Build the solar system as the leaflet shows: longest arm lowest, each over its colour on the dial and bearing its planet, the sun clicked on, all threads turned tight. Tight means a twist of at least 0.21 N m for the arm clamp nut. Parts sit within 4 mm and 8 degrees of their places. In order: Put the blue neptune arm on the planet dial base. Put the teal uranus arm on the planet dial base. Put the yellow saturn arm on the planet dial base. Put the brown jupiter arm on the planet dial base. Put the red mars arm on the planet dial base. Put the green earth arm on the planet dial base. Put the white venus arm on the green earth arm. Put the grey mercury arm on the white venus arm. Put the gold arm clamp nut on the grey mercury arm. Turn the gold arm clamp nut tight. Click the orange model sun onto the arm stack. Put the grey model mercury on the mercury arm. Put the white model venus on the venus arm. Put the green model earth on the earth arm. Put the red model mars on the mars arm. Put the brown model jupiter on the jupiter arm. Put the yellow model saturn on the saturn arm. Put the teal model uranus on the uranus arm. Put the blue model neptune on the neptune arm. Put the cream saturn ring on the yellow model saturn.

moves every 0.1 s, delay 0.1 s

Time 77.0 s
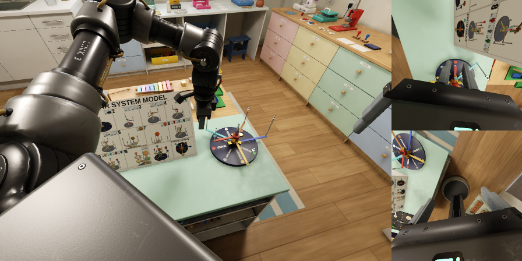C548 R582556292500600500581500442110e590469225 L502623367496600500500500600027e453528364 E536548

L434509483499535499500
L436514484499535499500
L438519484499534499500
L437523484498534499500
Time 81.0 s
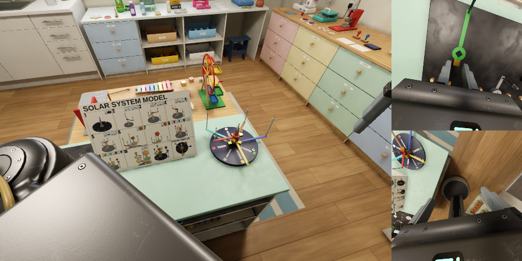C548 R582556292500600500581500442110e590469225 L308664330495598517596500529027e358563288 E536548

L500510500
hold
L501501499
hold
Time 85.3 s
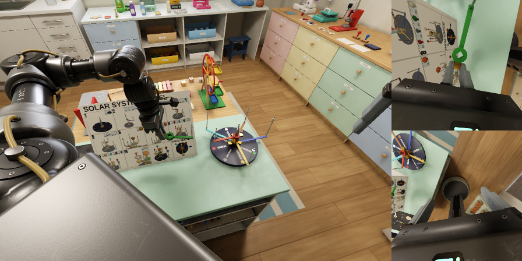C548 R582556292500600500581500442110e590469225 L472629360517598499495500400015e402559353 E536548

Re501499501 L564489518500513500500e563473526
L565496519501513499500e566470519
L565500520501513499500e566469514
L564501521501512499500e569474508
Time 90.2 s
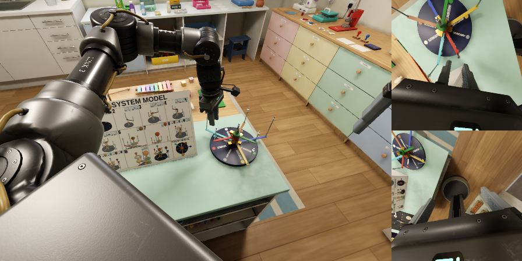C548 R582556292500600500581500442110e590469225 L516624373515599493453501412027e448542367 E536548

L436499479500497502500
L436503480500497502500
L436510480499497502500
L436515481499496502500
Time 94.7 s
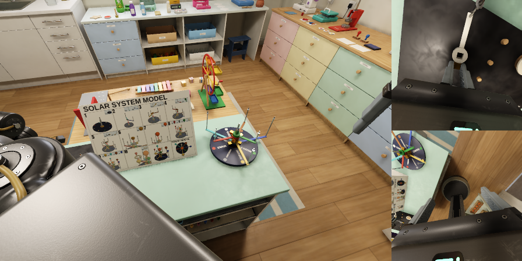C548 R582556292500600500581500442110e591469226 L356668344508600503542500409015e359557296 E536548

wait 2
L501496500
L501490499
L504480496
L508469494
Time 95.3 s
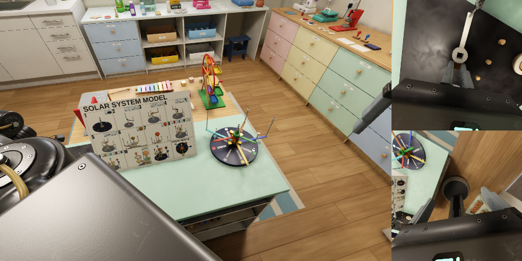C548 R582556292500600500581500442110e591469225 L357666344508600503542500409015e359556295 E536548

L512457491500501500500
L518448489e496475473
L526447490e497477474
L533452492500501499500e500481483
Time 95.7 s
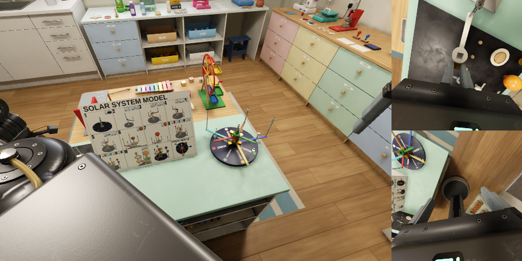C548 R582556292500600500581500442110e591469226 L363647340507600504541501409015e357547287 E536548

L543464497e501487495
L553476502499502500500e501495507
L560489506499502500500
L566497509
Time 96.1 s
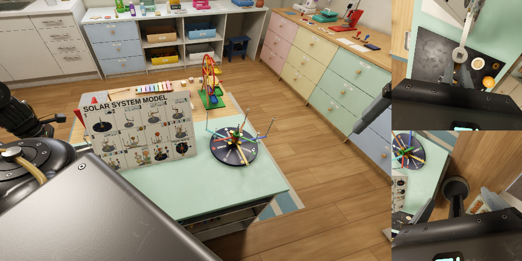C548 R582556292500600500581500442110e591469226 L381634340507600504539501408015e357541283 E536548

L567500511500502499500
L567501512e514503553
L567504513500502499500e518508558
L567508513
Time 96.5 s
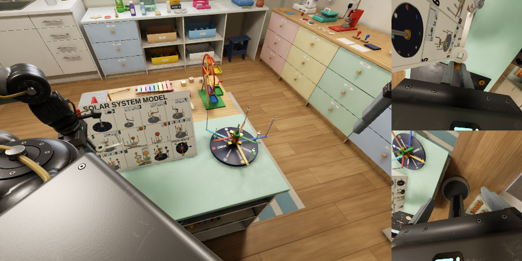C548 R582556292500600500581500442110e591469226 L409634344508600503537500407015e361544301 E536548

L566509515500502500500
L566508515500502500500
L565503515
L565497515500501500500
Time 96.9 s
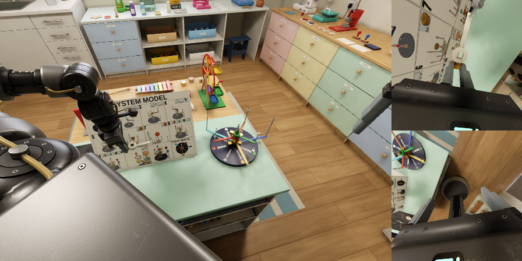C548 R582556292500600500581500442110e591469225 L436637350508600503535500406015e374551327 E536548

L564489515e554513553
L564483514e557501548
L562477514e558487542
L561476512500498500500e559476535
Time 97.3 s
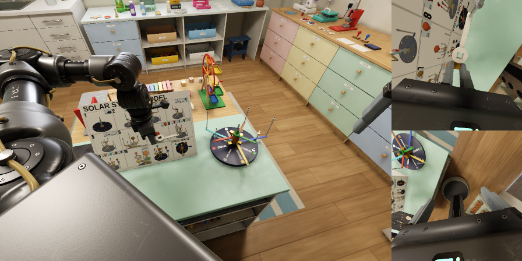C548 R582556292500600500581500442110e590469225 L463632356508600503534500406015e395556349 E536548

L562478512500492500500e563467530
L562483512500485500500e564464524
L564489512500476500500e570462518
L566494512501468500500e576460511
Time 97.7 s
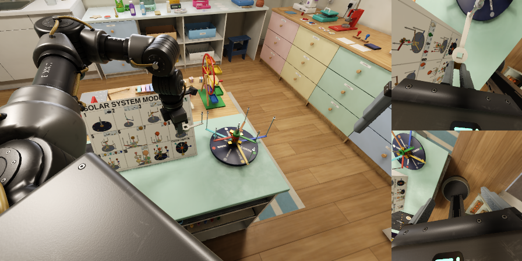C548 R582556292500600500581500442110e590469225 L488624362507600504548500412015e421544362 E536548

L566498512501462499500e576471505
L566500512501458499500e573487501
L565501510500457499500e571497497
L565503509500456499500e573498491
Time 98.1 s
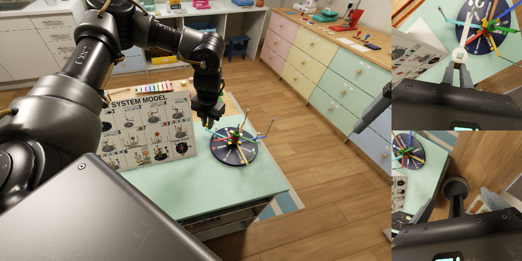C548 R582556292500600500581500442110e590469226 L515623367504600507587500451015e452533365 E536548

L563504509501457500500e572502486
L560506507501461500500e567510483
L549508505500468499500e554510483
L535508503500476499500e540508485
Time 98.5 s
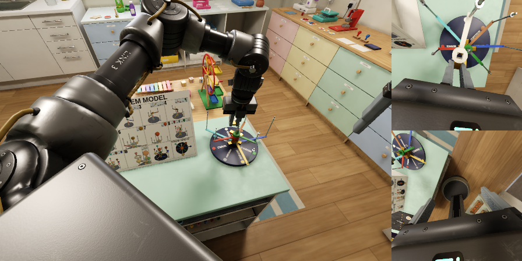C548 R582556292500600500581500442110e590469226 L541625370499600508600500507015e482533360 E536548

L519507503500486499500e523507491
L507506501500494499500e511505496
L501504501
hold
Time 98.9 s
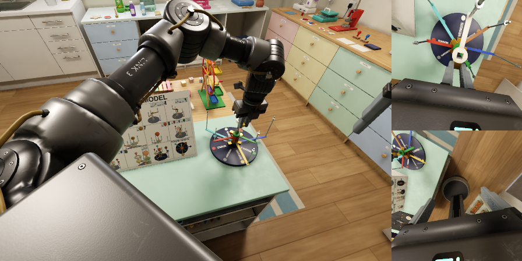C548 R582556292500600500581500442110e590469226 L548628371498600508597500525015e494536356 E536548

hold
hold
L500502499
L500505499500499500500
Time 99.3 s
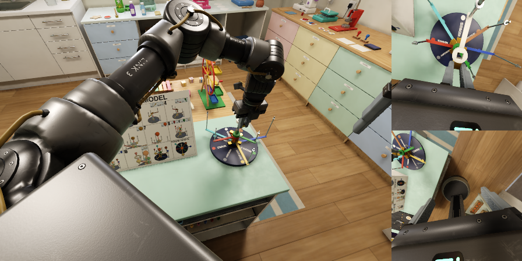C548 R582556292500600500581500442110e590469226 L548628372499600508597499524015e493536356 E536548

L500511499
L500517499
L499522499
L500523500
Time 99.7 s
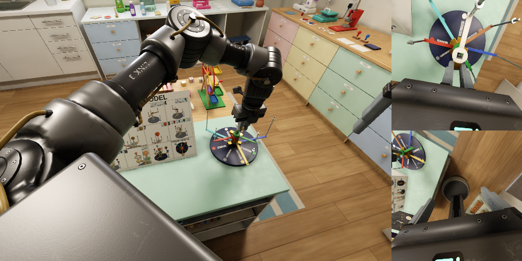C548 R582556292500600500581500442110e590469226 L548634371498600508597500525015e494539356 E536548

L500522500
L500520500
L500518500
L500515500
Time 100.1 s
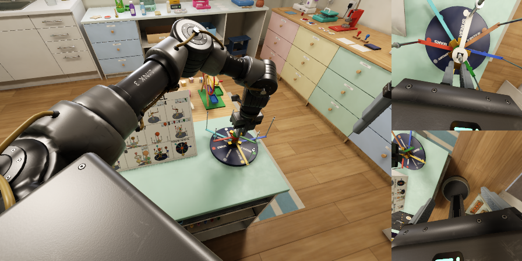C548 R582556292500600500581500442110e590469226 L548643371498600508597499525015e495546356 E536548

L500510500
L500505500
hold
hold
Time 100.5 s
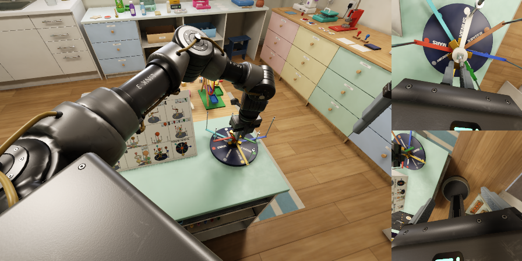C548 R582556292500600500581500442110e590469226 L548646371498600508597499525015e496549356 E536548

L500501500500500500512
hold
hold
hold
L500497500
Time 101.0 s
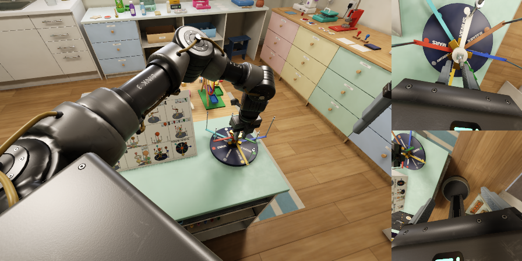C548 R582556292500600500581500442110e590469226 L548647371498600508597499525027e496549356 E536548

L500493499
L500484500
L500472500
L496461499
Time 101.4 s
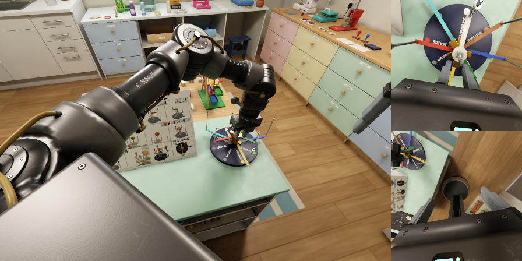C548 R582556292500600500581500442110e590469226 L548644371498600508597499525027e495547356 E536548

L488457498
L475462497e474469507
L461472496
L448484494
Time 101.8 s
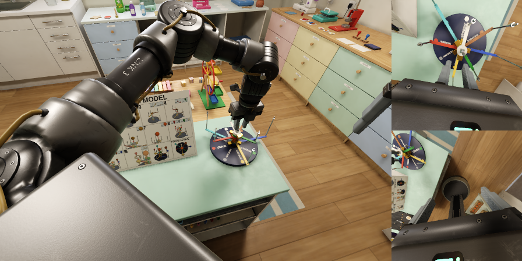C548 R582556292500600500581500442110e590469226 L543628371499600509597499525027e488536358 E536548

L439493492
L434499491
L432500490
L432501489
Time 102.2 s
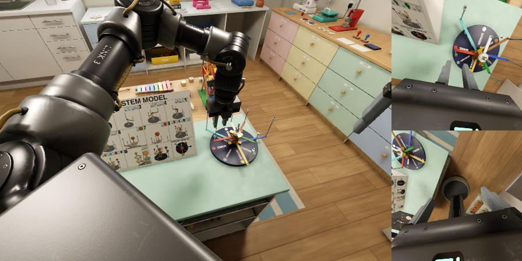C548 R582556292500600500581500442110e591469226 L520623367499600509597499525027e465531364 E536548

L433502489e436501500
L433506488e438504496
L436512488e440509493
L438519488
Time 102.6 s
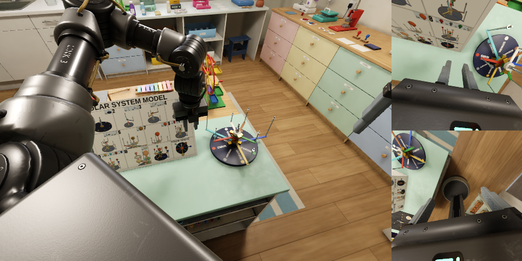C548 R582556292500600500581500442110e591469226 L493624363499600509597499525027e438532364 E536548

L439525488
L440528488
L440529487
L440525486
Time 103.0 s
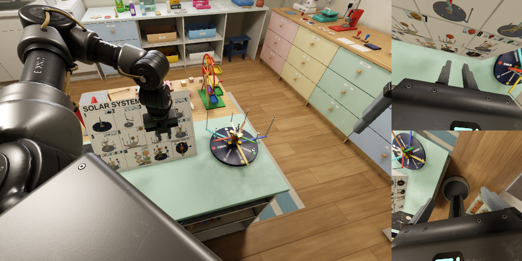C548 R582556292500600500581500442110e590469225 L467634358499600508597499525027e413540359 E536548

L438520485
L438513485
L437508483
L436504481e441521432
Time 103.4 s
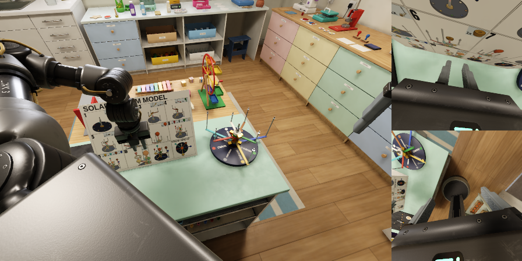C548 R582556292500600500581500442110e591469225 L442642352499600508597499525027e387551343 E536548

L436502480e449508429
L435501480500500501500e458491430
L434501479e468479432
L438502480e476477435
